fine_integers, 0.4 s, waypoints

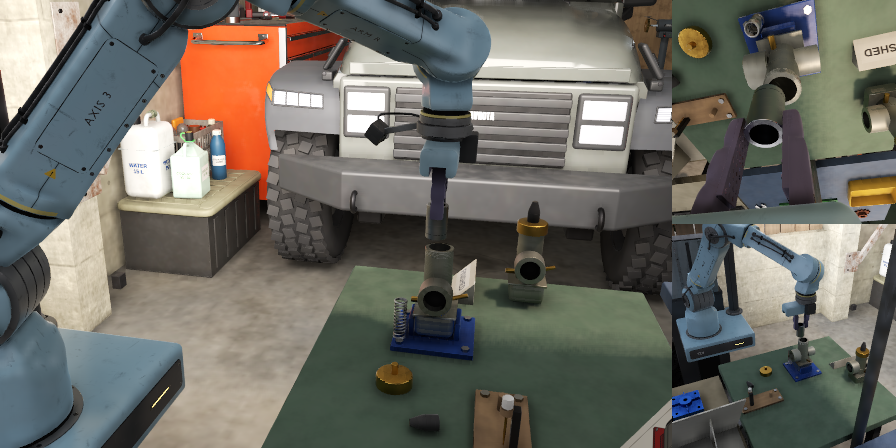R 535 276 1046, -1 0 -100, 0 100 0, 27. Camera 583 -531 1300, -21 92 -34, 97 23 0
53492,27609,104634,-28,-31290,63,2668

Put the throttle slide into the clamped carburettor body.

54272,28566,103500,-31,-31373,32,1800
